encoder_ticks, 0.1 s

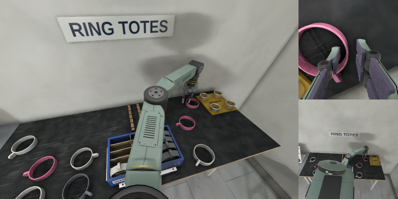R joints 14 94 90 46 87 93 152, 776 -415 26, 0 0 -100, 52 85 0, 26. Torso joints 607. Base. Head -13 40. Camera 239 -19 546, 75 -17 -64, -22 -97 0
2208,3119,3070,2569,3039,3107,3774,26,607,0,0,2048,1901,2504

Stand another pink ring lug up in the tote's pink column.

2208,3119,3070,2569,3039,3107,3774,0,607,0,0,2048,1901,2504
